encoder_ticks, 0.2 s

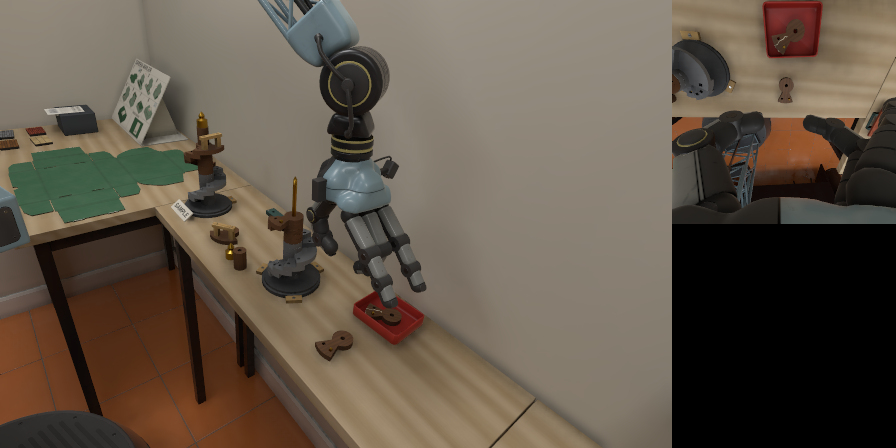R joints 24 36 -34 109 24 41 36, 456 -499 169, -3 -7 -100, -29 -95 8, 48, tips 0 -37 158, 30 124 157, 0 35 161, -30 125 156. Torso joints 523. Camera -22 -760 550, 74 44 -50, 55 -83 9
2317,2454,1660,3283,2320,2513,2463,48,0,-37,158,30,124,157,0,35,161,-30,125,156,523

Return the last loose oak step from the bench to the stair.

2356,2499,1695,3284,2354,2459,2430,48,0,-37,158,30,124,157,0,35,161,-30,125,156,523
